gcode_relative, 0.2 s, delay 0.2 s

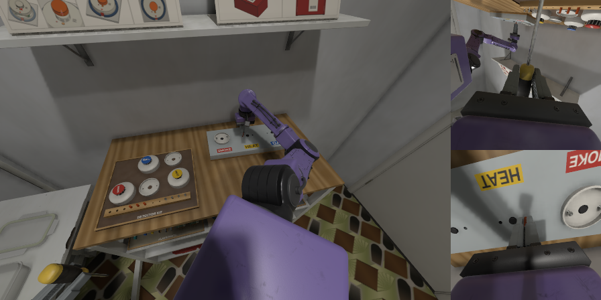R 287 -669 76, 0 0 -100, 79 62 0, 7. L 396 81 194, 0 -100 -6, 100 0 0, 29. Base. Head -62 49. Camera 86 -69 646, 30 -58 -76, -89 -46 0

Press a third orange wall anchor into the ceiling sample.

T1 G91 G1 X0.1 Y0.0 Z-4.8 A0.0 B0.0 C0.0 S0.0
T2 G91 G1 X0.0 Y0.0 Z0.0 A0.0 B0.0 C0.0 S0.0
